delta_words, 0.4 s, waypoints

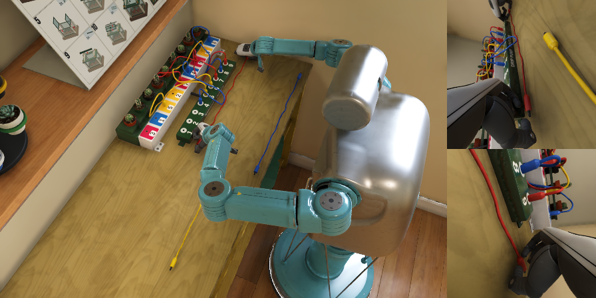R 111 1235 1390, 22 84 50, -92 0 40, 11, tips 17 28 106, 18 65 107, 6 43 74. L -107 1223 901, -54 84 -5, 10 0 -100, 16, tips 17 -25 106, 17 -69 108, 6 -44 74. Base. Camera 2035, 0 81 58, 100 0 0

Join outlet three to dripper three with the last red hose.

R down 3 near 1 tipaway 0 open 1t500500500i499500501m500500500 L right 10 down 12 near 3 ccw 10t500500500i500500500m500500500 B500500500
